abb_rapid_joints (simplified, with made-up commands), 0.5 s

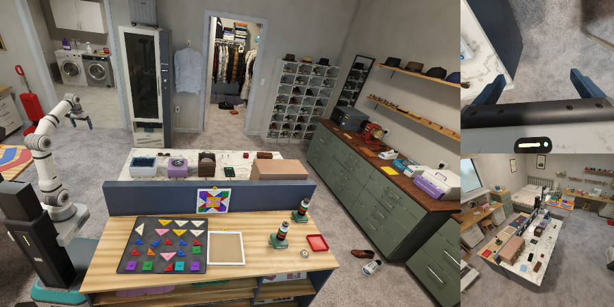R joints 0 -1 74 0 99 0, 463 0 456, 14 0 -99, 0 100 0, 110. Torso joints 359. Base. Camera -924 -1067 1255, 85 -3 -53, 4 -99 13
MoveAbsJ [0.0,-1.2,73.7,0.0,99.4,0.1], v10, fine, tool0;
g_MoveTo 109.9;
Set_torso [359.4];
Set_base [0.0,0.0,0.0];

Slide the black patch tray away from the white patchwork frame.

MoveAbsJ [0.4,-1.0,73.6,0.2,99.4,0.2], v400, fine, tool0;
Set_base [-74.7,15.4,-17.1];
